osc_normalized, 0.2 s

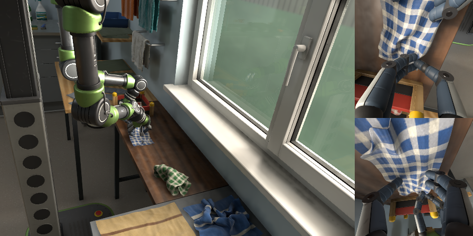R 375 129 21, 3 50 -86, -99 13 4, 47, tips 0 -33 145, 12 32 147, -12 31 147. L 362 230 28, 12 0 -99, -99 -7 -12, 0, tips 0 9 143, 12 -1 146, -12 -1 145. Base. Camera -32 -1077 822, 41 78 -48, 91 -41 10

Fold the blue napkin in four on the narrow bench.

[0.000, 0.000, 0.000, 0.000, 0.000, 0.000, 0.25, 0.000, 0.000, 0.000, 0.000, 0.000, 0.000, 0.000, 0.000, 0.000, -0.012, -0.061, 0.107, -0.008, -0.124, -0.007, 1.00, 0.000, 0.000, 0.000, 0.000, 0.000, 0.000, 0.000, 0.000, 0.000, 0.000, 0.000, 0.000]
